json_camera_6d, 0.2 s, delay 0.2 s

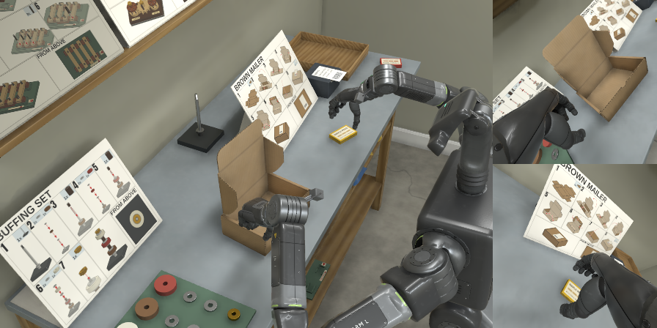R 317 -143 1805, -2 75 66, -74 -46 50, 72, tips 15 4 125, 21 90 125, 4 92 126, -13 93 121, -27 90 109. L 35 166 1396, -4 69 72, 56 61 -55, 18, tips 15 -24 125, 15 -70 126, 6 -44 74, -10 -40 66, -22 -39 60. Base. Camera 1177, -4 -77 -64
{"right": {"position": [0.317, -0.143, 1.805], "rotation": [-0.675, 0.474, -0.566, -0.738, -0.456, 0.498], "gripper": 0.072, "thumb": [0.015, 0.004, 0.125], "index": [0.021, 0.090, 0.125], "middle": [0.004, 0.092, 0.126], "ring": [-0.013, 0.093, 0.121], "little": [-0.027, 0.090, 0.109]}, "left": {"position": [0.035, 0.166, 1.396], "rotation": [0.826, -0.387, 0.410, 0.562, 0.613, -0.554], "gripper": 0.018, "thumb": [0.015, -0.024, 0.125], "index": [0.015, -0.070, 0.126], "middle": [0.006, -0.044, 0.074], "ring": [-0.010, -0.040, 0.066], "little": [-0.022, -0.039, 0.060]}, "base": [0.000, 0.000, 0.000]}

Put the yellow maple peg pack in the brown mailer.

{"right": {"position": [0.336, -0.163, 1.881], "rotation": [-0.776, 0.424, -0.466, -0.629, -0.479, 0.612], "gripper": 0.074, "thumb": [0.015, 0.002, 0.125], "index": [0.021, 0.091, 0.125], "middle": [0.004, 0.092, 0.126], "ring": [-0.013, 0.093, 0.121], "little": [-0.027, 0.094, 0.107]}, "left": {"position": [0.035, 0.166, 1.396], "rotation": [0.826, -0.387, 0.410, 0.562, 0.613, -0.555], "gripper": 0.018, "thumb": [0.015, -0.024, 0.125], "index": [0.015, -0.070, 0.126], "middle": [0.006, -0.043, 0.074], "ring": [-0.010, -0.040, 0.066], "little": [-0.021, -0.039, 0.060]}, "base": [0.000, 0.000, 0.000]}
